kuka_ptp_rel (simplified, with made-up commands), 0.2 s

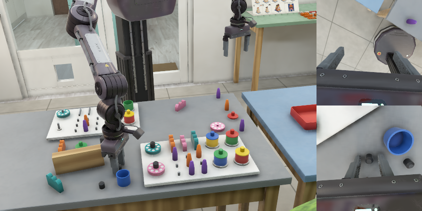R joints 69 31 -104 33 -61 10 53, 576 -386 17, 0 0 -100, 70 -71 0, 38. L joints -5 104 -22 135 -60 -8 130, 282 349 173, 1 0 -100, 0 -100 0, 110. Torso joints 815. Base. Camera 1392 -647 686, -78 40 -47, 48 87 -5

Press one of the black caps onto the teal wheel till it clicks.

R: PTP_REL {A1 0.00, A2 0.05, A3 0.02, A4 0.07, A5 0.00, A6 -0.02, A7 0.01}
R: GRIP(0.0)
